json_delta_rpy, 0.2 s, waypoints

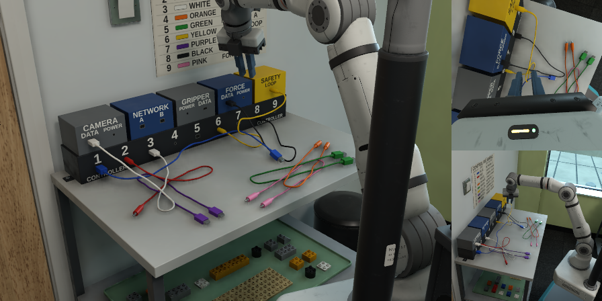R 671 72 214, 24 -25 -94, -72 -69 0, 18. Camera -541 491 574, 87 -26 -42, -29 -96 -2

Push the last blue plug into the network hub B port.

{"arm": {"position": {"x": -11.0, "y": 24.0, "z": -20.2}, "rotation": {"roll": 0.7, "pitch": 0.2, "yaw": -10.0}}}
